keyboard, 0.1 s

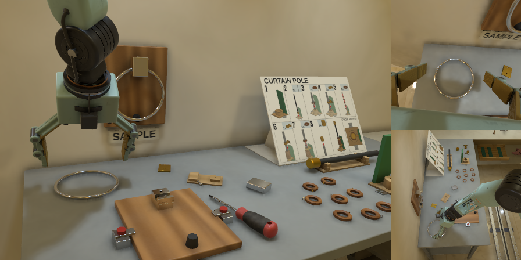R -256 314 757, -19 87 46, 93 1 36, 176. Camera 383, 2 28 96, 100 -6 0

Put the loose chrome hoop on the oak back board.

> f5
